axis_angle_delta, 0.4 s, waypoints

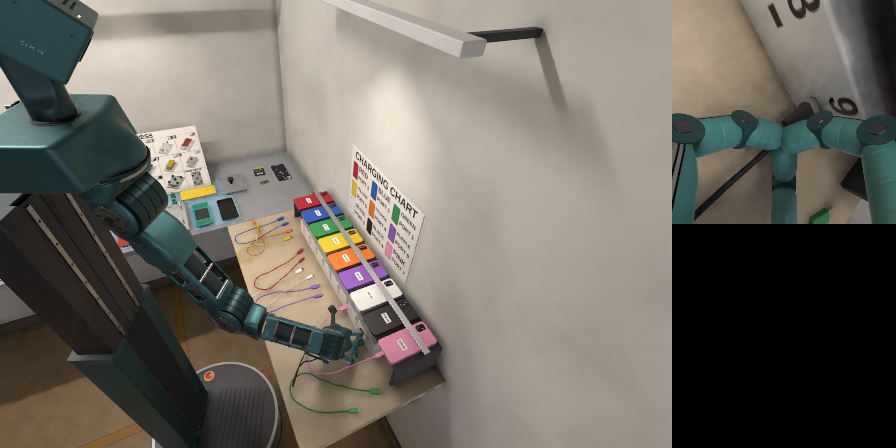R 563 -4 32, 60 26 -76, 71 -61 36, 0, tips 0 -9 137, 5 3 135, -8 5 137. Base. Camera 445 -524 1016, 5 74 -67, 100 -4 3

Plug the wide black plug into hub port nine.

position: 1.3 0.4 0.0; rotation: -0.19 -0.86 0.47 0.1; gripper: 0.2; thumb: 0.0 1.5 -1.2; index: -1.6 -1.0 -1.5; middle: 1.9 -1.0 -1.8
base: 0.0 0.0 0.0
